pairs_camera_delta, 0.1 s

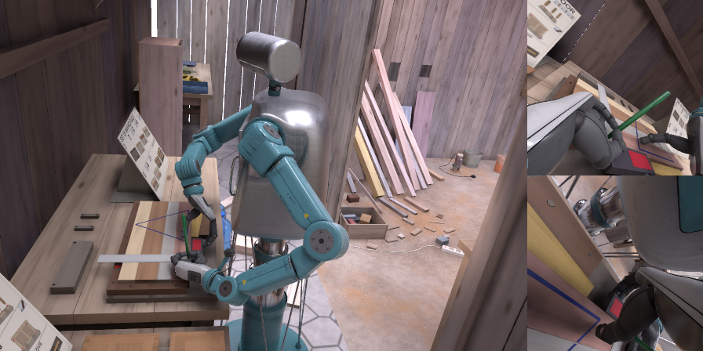R -218 200 1287, -38 92 -12, 92 38 0, 58, tips 15 10 124, 20 83 126, 4 84 125. L -224 228 1195, -23 -31 92, 97 -6 22, 0, tips 18 -37 107, 19 -54 108, 6 -45 63. Base. Camera 788, 9 -91 -41

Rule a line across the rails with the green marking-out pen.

R: position x=-4 y=+0 z=+0 rotation rx=-0.1 ry=+0.3 rz=+0.4 grip=-15 thumb thumb_x=+0 thumb_y=+0 thumb_z=+0 index index_x=+1 index_y=-1 index_z=+0 middle middle_x=+0 middle_y=-9 middle_z=-1 | L: position x=-2 y=+0 z=+2 rotation rx=+0.0 ry=+0.0 rz=-0.1 thumb thumb_x=+3 thumb_y=-19 thumb_z=-12 index index_x=+4 index_y=+18 index_z=-14 middle middle_x=+0 middle_y=+0 middle_z=+0 | base forward=+0 left=+0 turn_left=+0.0
